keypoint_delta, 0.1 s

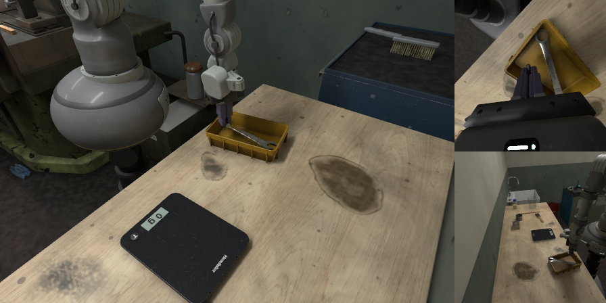R -14 452 665, 0 100 0, 90 0 44, 6. Camera 528, -1 65 76, 100 1 0

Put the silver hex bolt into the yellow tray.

R500509500506501503495501497
